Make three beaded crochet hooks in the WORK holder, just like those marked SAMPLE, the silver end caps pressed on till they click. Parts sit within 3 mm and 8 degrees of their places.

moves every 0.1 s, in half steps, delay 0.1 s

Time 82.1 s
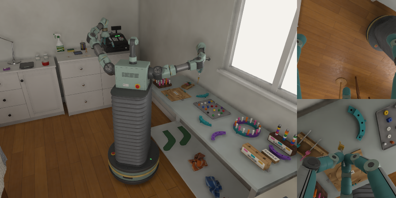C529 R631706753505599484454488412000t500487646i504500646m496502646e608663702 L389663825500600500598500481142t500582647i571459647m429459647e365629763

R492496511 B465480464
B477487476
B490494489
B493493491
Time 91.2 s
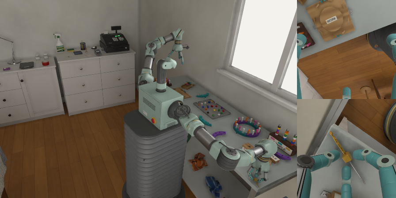C529 R661759475500600500452500588028t500478646i519511646m481511646e597692445 L562664720500600500555500417142t500582647i571459647m429459647e503630689

hold
R497496500
hold
Rt500504500i497499500m504498500
Ri496498500
Rt500504500m504498500
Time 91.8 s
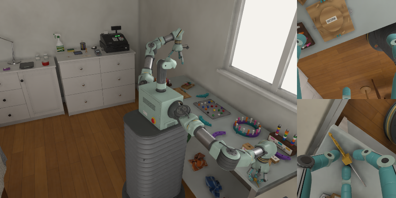C529 R661760474500600500452500588027t500479646i519510646m481511647e597692445 L562664720500600500555500417142t500582647i571459647m429459647e503630689

Rt500504500i496498500m504498500
Rt500504500i496498500m504498500
Rt500504500i496498500m504498500
Rt500505500i496498500m505497500
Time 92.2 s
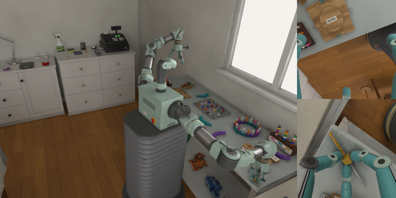C529 R661760474500600500452500588016t500485647i514508647m486508647e597692445 L562664720500600500555500417142t500582647i571459647m429459647e503630689

Rt500502499i497498498m504498498
Rt500504497i494497496m506497496
hold
Ri495497497m505497497
